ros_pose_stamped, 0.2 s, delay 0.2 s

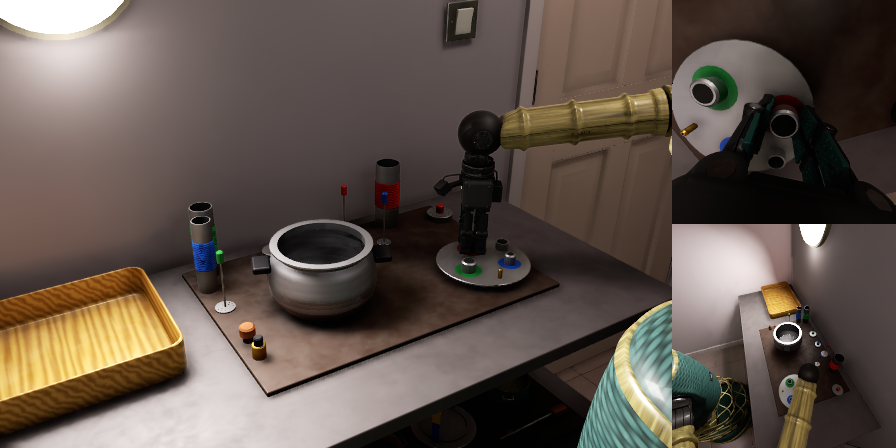R 666 -357 46, 0 0 -100, 67 -74 0, 36. Base. Camera -68 653 702, 67 -59 -45, -66 -75 -2
pose: {position: {x: 0.6663, y: -0.3569, z: 0.0457}, orientation: {x: 0.933, y: 0.359, z: -0.001, w: 0.000}}
gripper: {position: 0.0356}
base: {forward: 0.0000, left: 0.0000, turn_left: 0.000}

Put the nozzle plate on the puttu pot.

pose: {position: {x: 0.6778, y: -0.3153, z: 0.1051}, orientation: {x: 0.936, y: 0.352, z: -0.002, w: -0.004}}
gripper: {position: 0.0258}
